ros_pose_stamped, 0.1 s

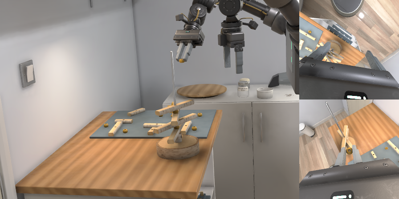R 539 75 332, 26 66 -71, 93 -36 0, 20. L 341 260 322, 0 0 -100, -34 94 0, 110. Base. Camera 299 1809 611, 21 -95 -24, -98 -19 -8
right_pose: {position: {x: 0.5388, y: 0.0746, z: 0.3317}, orientation: {x: -0.762, y: -0.522, z: -0.316, w: 0.216}}
right_gripper: {position: 0.0203}
left_pose: {position: {x: 0.3413, y: 0.2596, z: 0.3216}, orientation: {x: -0.174, y: 0.985, z: -0.002, w: 0.001}}
left_gripper: {position: 0.1100}
base: {forward: 0.0000, left: 0.0000, turn_left: 0.000}

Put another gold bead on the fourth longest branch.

right_pose: {position: {x: 0.5498, y: 0.1099, z: 0.3765}, orientation: {x: -0.760, y: -0.525, z: -0.315, w: 0.217}}
right_gripper: {position: 0.0000}
left_pose: {position: {x: 0.3413, y: 0.2595, z: 0.3217}, orientation: {x: -0.174, y: 0.985, z: -0.002, w: 0.001}}
